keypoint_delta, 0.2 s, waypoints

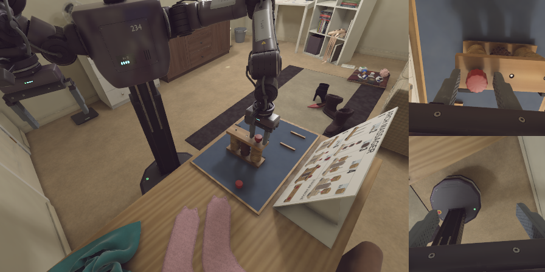R -404 265 397, 0 100 0, -90 0 -43, 110. L 163 514 520, 0 100 0, -70 0 71, 46. Base. Camera 662, -6 68 73, 100 9 0

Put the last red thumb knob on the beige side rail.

R500500500 L497473496496500495503500504 B500500500
